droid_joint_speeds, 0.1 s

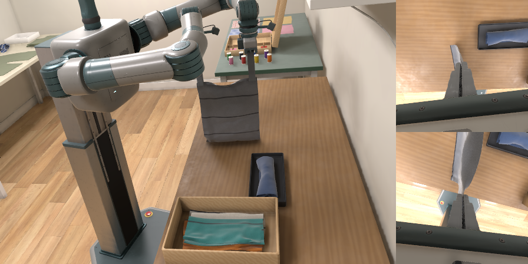R joints 95 -7 -80 108 97 -97 95, 380 162 323, 0 1 -100, 35 -93 0, 2. L joints 105 45 -97 109 101 -89 84, 573 231 323, 1 -1 -100, 35 -94 1, 3. Torso joints 782. Base. Camera 993 -1081 895, -41 77 -50, 91 40 -13

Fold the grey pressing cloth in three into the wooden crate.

[0.31, 0.16, -0.03, 0.01, 0.26, 0.17, -0.26, 1.00, 0.14, -0.06, 0.05, -0.13, 0.15, -0.16, 0.12, 1.00, 0.013, 0.000, 0.000, 0.00]
